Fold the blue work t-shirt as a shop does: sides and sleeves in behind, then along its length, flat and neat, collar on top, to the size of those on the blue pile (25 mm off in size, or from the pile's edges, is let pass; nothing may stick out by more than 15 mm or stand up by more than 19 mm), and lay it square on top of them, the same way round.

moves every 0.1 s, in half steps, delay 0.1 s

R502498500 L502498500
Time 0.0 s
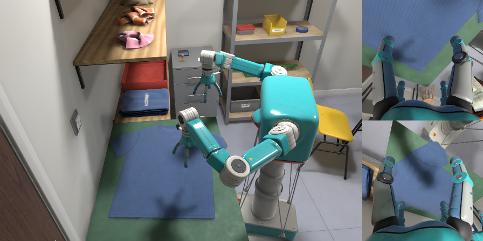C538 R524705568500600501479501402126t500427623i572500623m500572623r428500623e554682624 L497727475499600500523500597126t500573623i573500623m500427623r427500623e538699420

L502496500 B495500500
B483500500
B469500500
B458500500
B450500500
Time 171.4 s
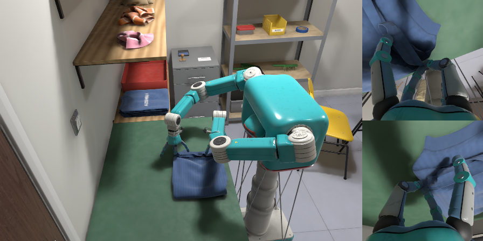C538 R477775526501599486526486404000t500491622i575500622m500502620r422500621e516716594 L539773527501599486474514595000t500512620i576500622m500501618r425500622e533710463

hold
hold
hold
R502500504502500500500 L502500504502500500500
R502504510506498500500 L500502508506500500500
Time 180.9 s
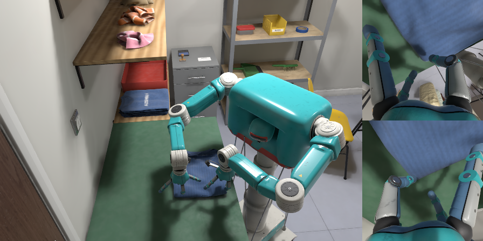C538 R485764457498600510530510405038t500474623i596500609m500526623r404500608e486708524 L536763459497600510470490595038t500526623i594500611m500474623r403500608e584706398

L498500500500502500500
R502496502
hold
hold
hold
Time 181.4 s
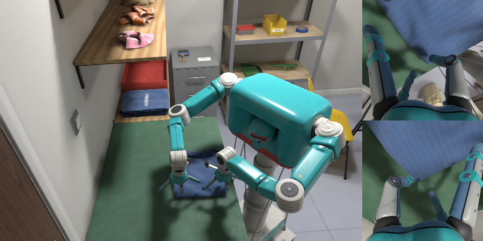C538 R484765458497599510526510404038t500474623i596500608m500526623r404500608e486709524 L535764458498599510474490596038t500526623i594500611m500474623r403500608e584707399

L502496502
hold
hold
L502498502
hold
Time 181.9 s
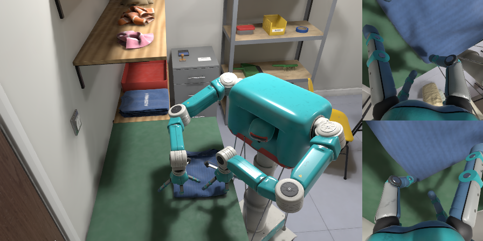C538 R484765458497599510526510404038t500474623i596500608m500526623r404500608e486709524 L535764458498599510474490596038t500526623i594500611m500474623r403500608e584707399

L502498502
R502504502 L502502502
R502514502500502500500 L502512502
R500526502 L500526500
R500534500 L500534500
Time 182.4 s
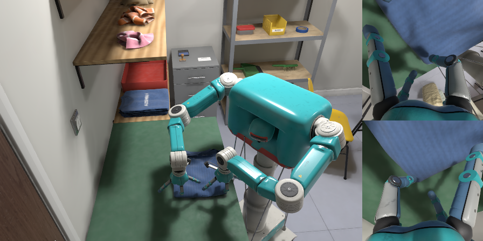C538 R484767458497599510526510404038t500474623i596500608m500526623r404500608e486710524 L535765459498599510474490596038t500526623i594500611m500474623r403500608e584708399

R502540500 L500538500
R502540500 L502540500
R500538502 L502538500
R502530502 L500528500
R502518500 L500518502500502502500
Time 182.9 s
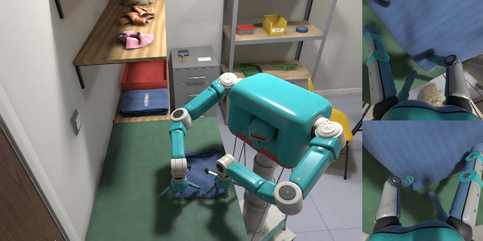C538 R484778458497599510526510404038t500474623i596500608m500526623r404500608e489715523 L535776458498599510474490596038t500526623i594500611m500474623r403500608e585713400

L502506502
R502498502502500500500 L502500500500500500500
hold
Lt500500501
Rt500500499 L502496502
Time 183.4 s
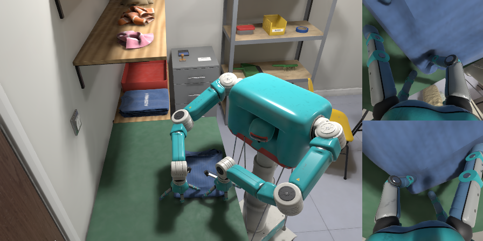C538 R484780458497599511526511404038t500474623i596500608m500526623r404500608e490716523 L534779458497599510474489596038t500526623i594500611m500474623r403500608e585715401

R502498500 L502498502
L502500502
hold
R500498502 L500500500
Rt500500501 L500500500
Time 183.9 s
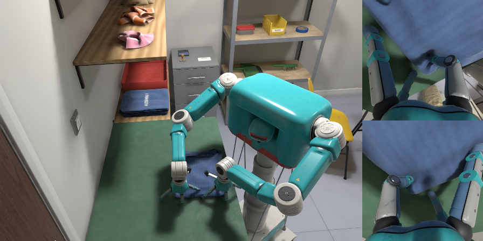C538 R484780457497599511526511404038t500474622i596500608m500526623r404500608e490716523 L534779458497599510474489596038t500525624i594500611m500474623r403500608e585715401

L502500502
R502498500 L502502502
R502500500
Lt500501500
hold
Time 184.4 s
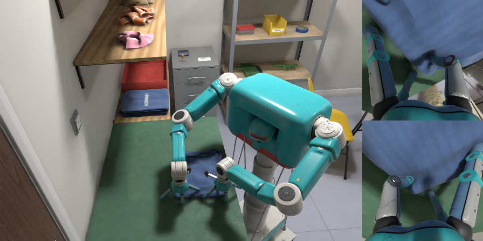C538 R484781457497599511526511404038t500474623i596500608m500526623r404500608e490716522 L534780459497599511474489596037t500525623i594500611m500474623r403500608e585715401

L502502500t500501500
hold
hold
hold
Lt500502500
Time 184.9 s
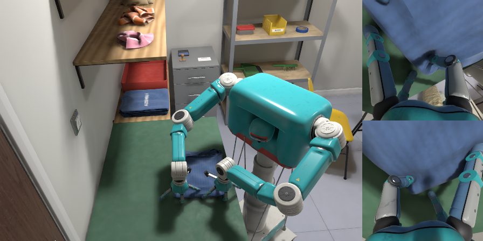C538 R484781457497599511526511404038t500474623i596500608m500526623r404500608e490716522 L534780459497599511474489596037t500525623i594500611m500474623r403500608e585715401

hold
Lt500502501
hold
L502502500
R500500502t500501500 L502504500
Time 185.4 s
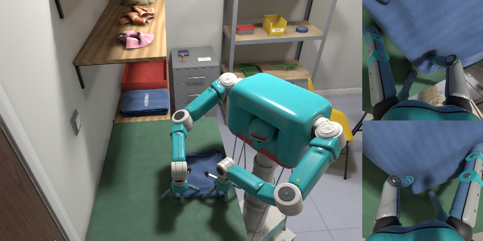C538 R484781457497599511526511404038t500474623i596500608m500526623r404500608e490716522 L534780459497599511474489596038t500526623i594500611m500474623r403500608e585715401

hold
R502502502 L502504502
hold
L502506500
R500502500
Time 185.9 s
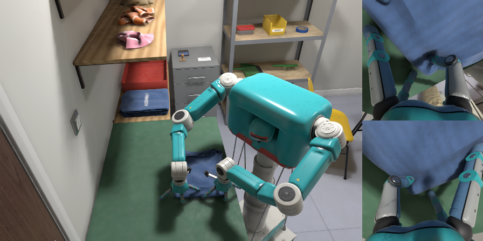C538 R484781458497599511526511404037t500475623i596500608m500526623r404500608e490716523 L534780459497599511474489596037t500525623i594500611m500474623r403500608e585716401

Rt500499500 Lt500502502
hold
Lt500503502
hold
Rt500500501 L502506500
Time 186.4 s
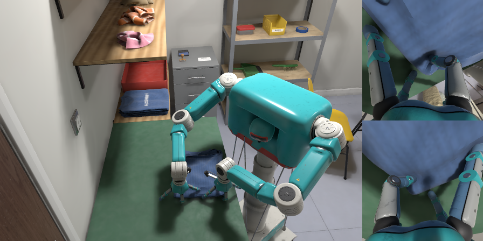C538 R484781458497599511526511404038t500474623i596500608m500526623r404500608e490716522 L534780459497599511475489596037t500525623i594500611m500474623r403500608e585716401

Rt500504501m500495500 Lt500496500i503500498m500505500
L502504500t500495500
R502502502498500500500t500505500m500495500 Lt500495500m500505500
R502502500t500501500m500495500 Lt500501500m500505500
Rm500495500 Lm500505500
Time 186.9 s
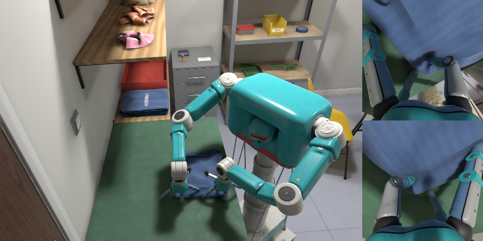C538 R484781458497599511526511404031t500477624i596500608m500521623r404500608e490716523 L534780459497599511475488596030t500522623i596500609m500478623r403500608e585716401

R502500498m500495500 Lm500505500
Rm500495500 Lm500505500
Rm500495500 Lm500505500
Rm500494500 Lm500505500
Rm500494500 Lm500506500
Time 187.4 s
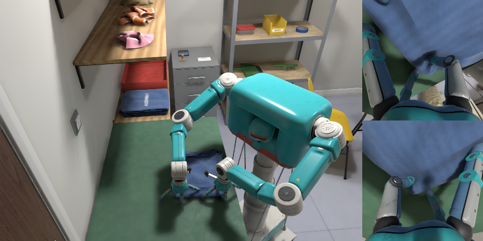C538 R484781458497599511526511404025t500476624i596500608m500515624r404500608e490716523 L534780459497599511475488596025t500524623i596500608m500485623r403500608e585716401

Rm500494499 Lm500506500
Rm500493499 L502506498m500506499
Rm500494499 Lm500507499
Rm500494500 Lm500507499
R500502500m500493502 Lm500507501
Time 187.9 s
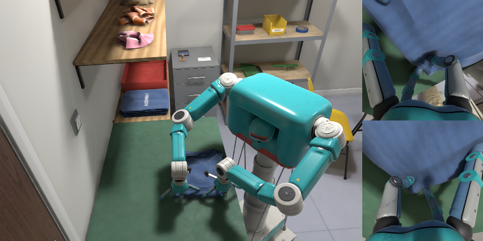C538 R484781458497599511526511404018t500476624i596500608m500507624r404500608e490716523 L534780459497599511475488596019t500524623i596500608m500492624r403500608e585716401

Rm500493501 Lt500501500m500508501
Rt500504499m500491498 L502504500t500499500m500510499
Rt500515494i498500502m500480485r503500503 Lt500488496i497500502m500518486r502500502
Rt500524488i496500504m500470472r505500504 Lt500479490i495500504m500529472r505500504
Rt500526485i494500505m500468467r505500504 L502504500t500475486i495500504m500532465r507500505
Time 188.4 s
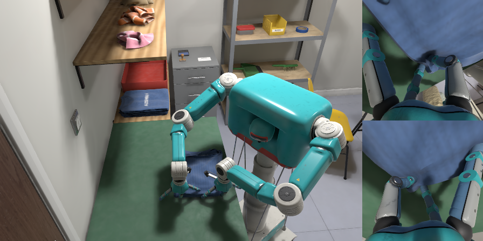C538 R484781457497599511526511404008t500478623i596500609m500499624r404500609e490716523 L534780459497599511475489596009t500524623i595500609m500501625r404500608e585716401

Ri494500505m500469470r505500504 Li495500504m500527472r505500504
Ri495500504r505500504 Li495500504m500527473r505500504
R502502502i495500504r505500504 L502504500t500479489i494500504r506500504
Ri495500504r506500504 Li494500504
Rr506500504 Li494500504r506500504
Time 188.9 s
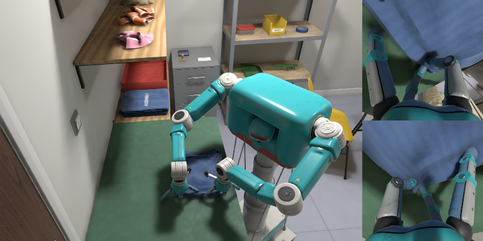C538 R484781457497599510526511404003t500482622i589500615m500498623r412500615e490716523 L534780459497599511475489596002t500520621i588500615m500504620r412500615e585716401

Rr505500503 Li494500503r506500503
Ri498500501r505500503 Li494500503m500527473r506500503
Li494500503r505500503
Ri498500501 Li495500502r505500502
R502498502i496500502r502500501 Li496500502
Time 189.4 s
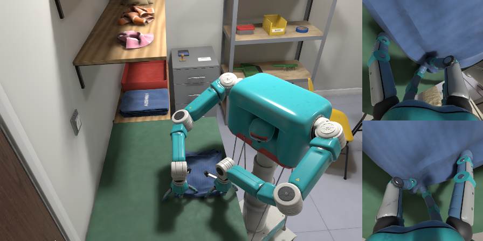C538 R484781457497599510526511404003t500482622i585500617m500498623r419500620e490716523 L534780459497599511475489596002t500520621i579500620m500504620r421500620e585716401

R502490502 L504494500
R502480502i495500503 L504484500
R500470504i495500502r501500500 L502472502
R500462504i496500502 L500462504498498500500t500479488
R502456506498500500500r502500501 L502456506
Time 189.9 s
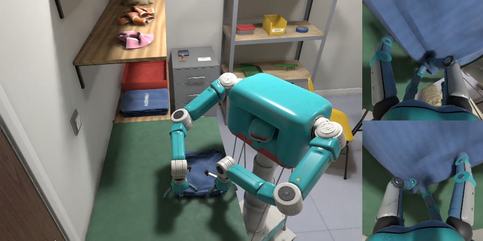C538 R484778458497599510526511404003t500482621i580500620m500498623r421500621e489715524 L534777459497599510474489596002t500519621i575500622m500504621r425500622e585714401

R502454506i497500501r503500501 L502454508496500498500
R500454508498500500500 L502452510
R502454510496500498500 L502454512496500500500
R502454512496500498500 L502454512496500500500
R502454512496500500500 L499454514496500498500
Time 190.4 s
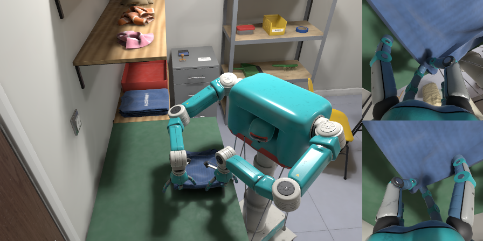C538 R484766460498600508526508404003t500482621i576500621m500498623r425500622e485711527 L535766461498600507474492596002t500519621i575500622m500504621r425500622e582707401

R499458514496500500500 L500458512
R499462514 L502464512
R502470510 L502472510498500500500
R502478508498500500500 L502478508
R502488504
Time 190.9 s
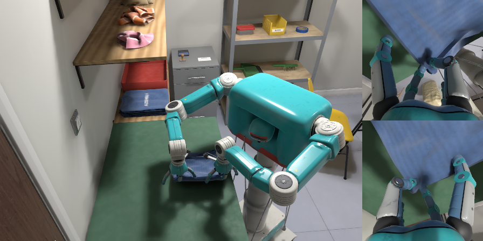C538 R484756463498600506526506404003t500482621i576500622m500499623r425500622e482707531 L534756464499600505474495596002t500519621i575500622m500504621r425500622e578702403

R502494502500500498500 L500494502
hold
hold
hold
R500488506 L502488506498500500500
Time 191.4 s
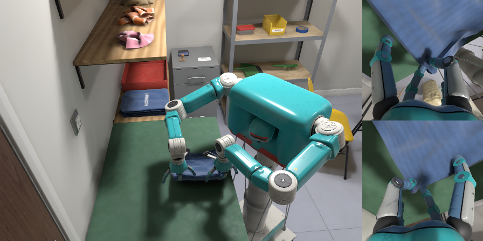C538 R484755463499600505526505404003t500482621i575500622m500499623r425500622e481707532 L534754464499600505474495596002t500519621i575500622m500504621r425500622e578701403

R500478510498500500500 L502476512
R499466516496500500500 L499466518498500498500
R499460522496500500500 L499458522496500498500
R497454524496500500500e485476525 L497450526496500500500
R497448526496500500500e481460531 L497448528496500500500
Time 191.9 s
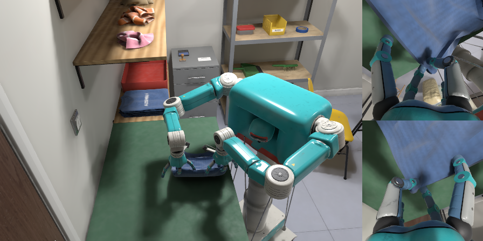C538 R483748467499600503526503403003t500482621i575500622m500499623r425500622e479704536 L534747468500600502474498596002t500519621i575500622m500504621r425500622e575697406

R497446528496500500500e481454535 L497446528494500498500
R499448528494498498500 L497446530494502498500
R497446530494498498500 L497446530494502498500
R497448530494500498500 L499448530494500498500
R497450528494500498500 L497452528494498500500
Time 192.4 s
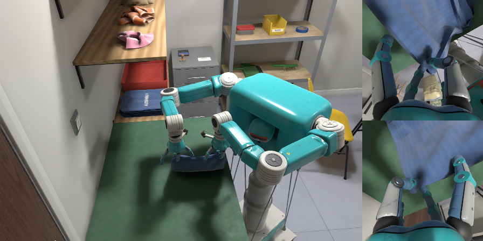C538 R482734475500600497527498404003t500482621i575500622m500499623r425500622e475695545 L533733476501600497474503597002t500519621i575500622m500504621r425500622e569687414

R497454526494500498500t500521487e493470530 L497456526494500500500e489460530
R499462520e493466526 L499464522e489460524
R499472516498500500500e495472520 L499472516498500498500e495462516
R500484508 L502484508e498478510
Le500494502
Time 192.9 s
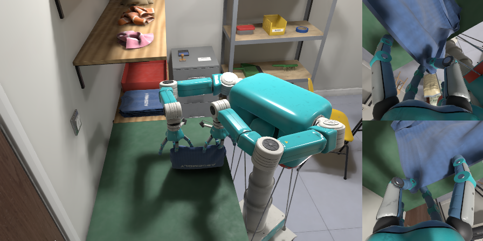C538 R482725480501600494527494404003t500482621i575500622m500499623r425500622e473688552 L532724481502600493474507596002t500519621i575500622m500504621r425500622e565677421

hold
hold
R502494502
hold
hold
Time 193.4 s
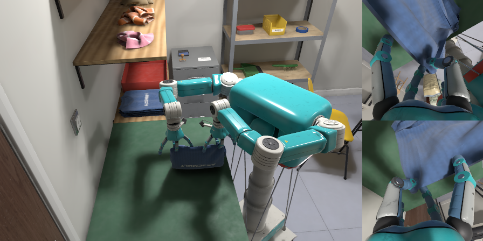C538 R482725480501600494527494404003t500482621i575500622m500499623r425500622e473687553 L532724481502600493474507596002t500519621i575500622m500504621r425500622e565676421

R502494502
hold
hold
hold
R500494500 L500494500
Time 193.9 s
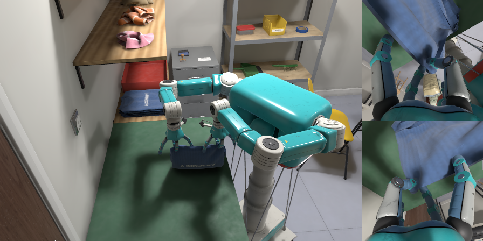C538 R482724480501600494527494404003t500482621i575500622m500499623r425500622e473687553 L532724481502600493474507596002t500519621i575500622m500504621r425500622e565676421

R502488500e500498500 L500488500e500490502
R502476500e500490498 L502476502e500474502
R502464502e502480500 L502464502e502460502
R502454502e502472498 L502454502498500502500e502454502
R502450502e502468498 L502450502e502452502
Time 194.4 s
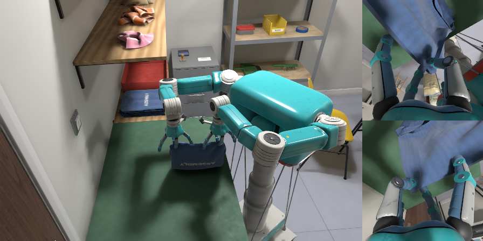C538 R481718480501600494527494404003t500482621i575500622m500499623r425500622e473684552 L532718481502600493474507596002t500519621i575500622m500504621r425500622e566671421

R502450500e502464498 L502450502500500500500e502450500
R502454500e502464498 L502454500e502452500
R502454502e502464500 L502454500e502452500
R502452502e500462500 L502454502e502454500
R502460502e500468500 L502462502e500462500
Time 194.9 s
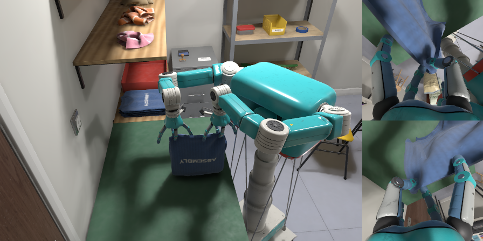C538 R481706480501600494527494404003t500482621i575500622m500499623r425500622e474675552 L532705481502600493474507596002t500519621i575500622m500504621r425500622e566657422

R502458502e500468500 L502458500e500460500
R502456500e500464500 L502454500e502454500
R502462500e500468500 L502462502e500462500
R502458502e500468500 L504460502e500460500
R502454502e500464500 L502454502e500456500
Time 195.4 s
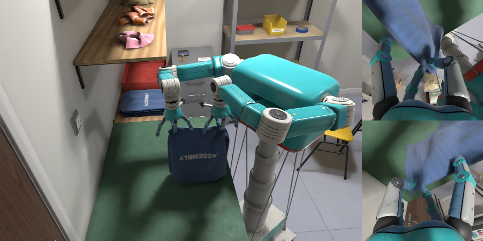C538 R481696480501600494527494404003t500482621i575500622m500499623r425500622e474665551 L532695481502600493474507596002t500519621i575500622m500504621r425500622e566646422

R504454500e500462498 L502452502e500454500
R504454500e500464498 L502454502e500454500
R502460502e500468500 L502462502e500456500
R500472502500500498500e500478502 L502474502e500466500
L502486502
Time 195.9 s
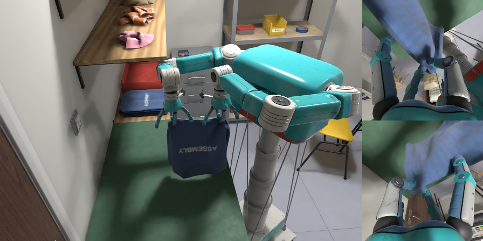C538 R482685480501600494527494404003t500482621i575500622m500499623r425500622e474655551 L532684481502600493474507596002t500519621i575500622m500504621r425500622e566633422

hold
L502494500
hold
hold
hold
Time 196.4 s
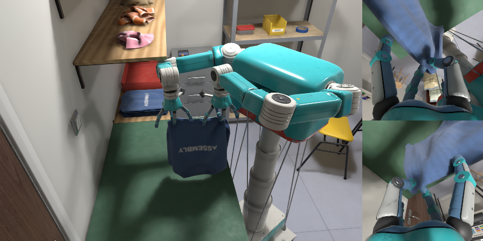C538 R481684480502600494527493404003t500482621i575500622m500499623r425500622e474654551 L532684481502600493474507596002t500519621i575500622m500504621r425500622e566632422

hold
hold
hold
hold
hold
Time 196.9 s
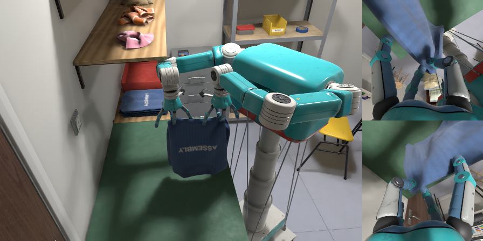C538 R481684480502600494527493404003t500482621i575500622m500499623r425500622e474654551 L532684481502600493474507596002t500519621i575500622m500504621r425500622e566631422

hold
hold
hold
R500494500496504500500 L500496494498504500500
R498494498494508500500e498490512 L497494486494508500500
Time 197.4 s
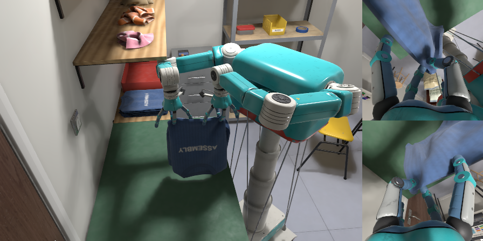C538 R481684480502600493526493404003t500482621i575500622m500499623r425500622e474654551 L532684481502600493475507596002t500519621i575500622m500504621r425500622e566631422

R494494498492512500500e495480520 L495494478490510500500
R492492496488516500500 L495492474490514500500
R492488496486518497500m500468469 L493492470488516498500
R492486498484518497500 L493492470486518497500
R492488502482520499500 L493494470484518497500
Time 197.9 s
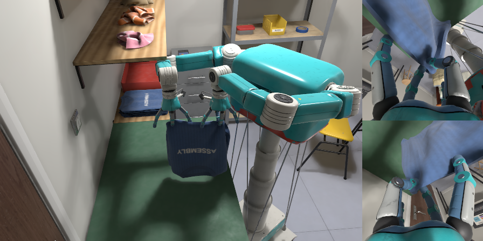C538 R480684477502599484513484402003t500483621i575500622m500499623r425500622e474653554 L530683473502599483487517598002t500519621i575500622m500503621r425500622e567630421

R496490500484520499500 L493492470484518499500
R500494494486520499500 L495494464484520499500
R500494488484518499500 L494496456484520499500e508474494
R500496490484518499500 L492494460484518501500e512462494
R502494494484520501500 L493492464484518503500e512470492
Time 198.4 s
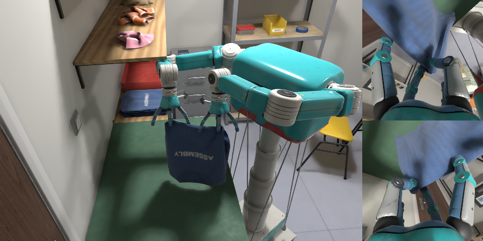C538 R478682475498595469496469405003t500483621i575500622m500499623r425500622e473655559 L527682462498595469505531595001t500518621i575500622m500504621r425500622e569626420

R506492494484518501500 L497494464484518501500e510484490
R506492490484518501500 L498494460484518501500
R506494490484518503500 L496494460484518503500
R506494492484518503500 L495494462486518503500
R510494492484518503500 L499494464486518503500
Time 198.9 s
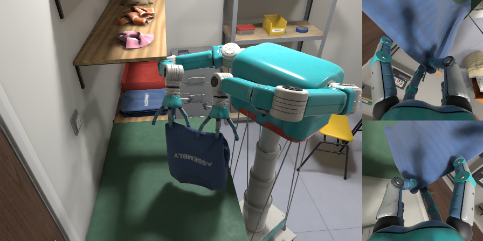C538 R479682472489589456481455413002t500483621i575500622m500499623r425500622e474657562 L525681451489589456520545587001t500518621i575500622m500504621r425500622e572621417

R516494491484520503500 L501492462484518505500
R518492489484518505500 L501492462484518505500
R520492491486518505500 L503494462484518505500
R520494491486518505500 L503494464486518505500
R522494489486518505500 L503494464486518505500
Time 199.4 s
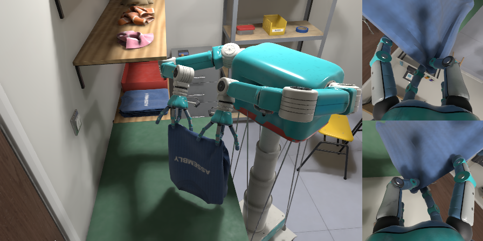C538 R483681469477581446468441425002t500483621i575500622m500499623r425500622e474660562 L524680440477581446531558575001t500518621i575500622m500503621r425500622e576618412

R524494489486518507500 L505492464486518505500
R524494489486520507500 L505494464486518507500
R526494489488520508500 L505494464486520509500
R528494489488518510500 L507494466486518509500
R528494489488516510500 L507494468488516508500
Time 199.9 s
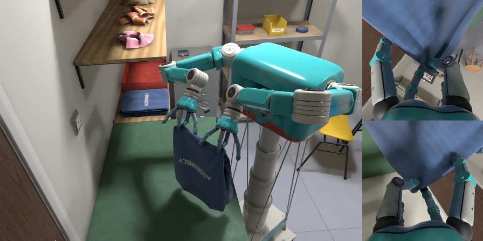C538 R489680465461572442461430440002t500483621i575500622m500499623r425500622e475663556 L524679429461571442539570560001t500518621i575500622m500503621r425500622e583616405

R526494489488514508500 L505494472490514506500
R522494493490512506500 L505494478492512506500
R516494495494510504500 L505494484494510504500
R510494498 L504496492496506502500
hold
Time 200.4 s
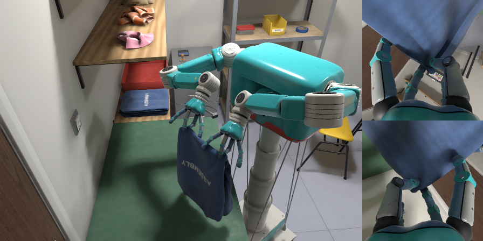C538 R494679462451564441459423451002t500483621i575500622m500499623r425500622e477666547 L525679423451565442541576550001t500518621i575500622m500503621r425500622e589615399

R502496502498500500500
hold
hold
hold
hold
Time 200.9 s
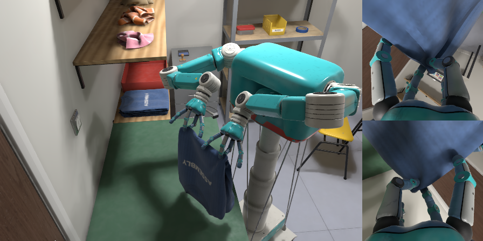C538 R494679462450564441459423451002t500483621i575500622m500499623r425500622e477666547 L525679422451564441541577549001t500518621i575500622m500503621r425500622e589615399

R500498502
R500500502
hold
hold
hold
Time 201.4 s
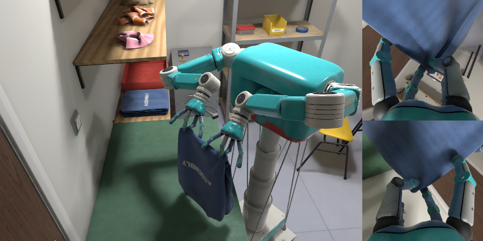C538 R494680462451564441459423451002t500483621i575500622m500499623r425500622e477667547 L525679422451564441541577549001t500518621i575500622m500503621r425500622e589615399

hold
R504490502e510524492 L502490502e500504496
R504478502e525548485 L502478502e500504490
R502470500e535552481 L502470500e500498488
R502472500e539548479 L502470500e498496490
